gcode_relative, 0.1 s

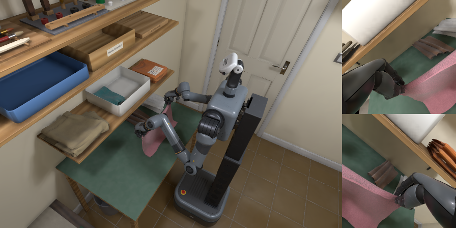R 477 -130 227, 0 -1 -100, 100 -2 0, 0, tips 17 45 123, 25 59 125, 6 60 124, -13 53 121. L 484 235 229, 0 -1 -100, -100 3 0, 0, tips 16 -36 124, 24 -52 125, 6 -51 126, -13 -48 121. Base. Camera -58 998 1365, 29 -64 -71, -88 -47 7

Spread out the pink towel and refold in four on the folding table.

T1 G91 G1 X8.2 Y-0.3 Z-5.2 A-0.2 B-0.9 C0.0 S0.0
T2 G91 G1 X8.2 Y-0.3 Z-5.4 A0.0 B-1.0 C0.0 S0.0
